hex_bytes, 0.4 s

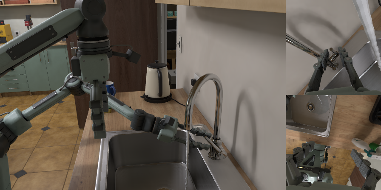R -100 257 502, 0 100 0, 9 0 -100, 116. L 200 476 772, 94 29 -15, -28 47 -84, 34. Camera 1502, -1 36 93, 100 4 0

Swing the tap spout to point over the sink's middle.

80080080080080080000086D7C864581B7FF78A9C6
